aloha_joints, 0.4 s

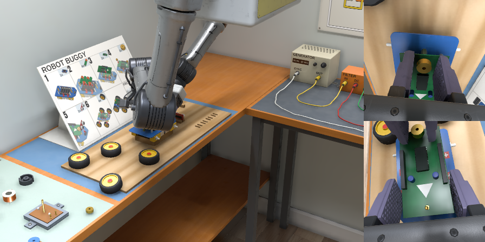R joints 47 34 -111 88 -23 11 -119, 341 -51 941, -1 82 -57, 100 1 0, 63. L joints 8 10 -47 96 13 -94 -48, 340 39 948, 0 0 -100, 100 -10 0, 28. Torso joints 638. Base. Camera -602 1199 1672, 51 -74 -44, -83 -56 -1
[0.139, 0.170, -0.817, 1.668, 0.221, -1.636, -0.844, 0.30, 0.817, 0.595, -1.934, 1.534, -0.403, 0.191, -2.083, 0.67, 0.638, 0.000, 0.000, 0.000]

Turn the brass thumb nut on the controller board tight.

[-0.002, 0.003, -0.577, 1.669, 0.006, -1.659, -0.206, 0.30, 0.817, 0.595, -1.934, 1.534, -0.403, 0.192, -2.083, 0.51, 0.638, 0.000, 0.000, 0.000]
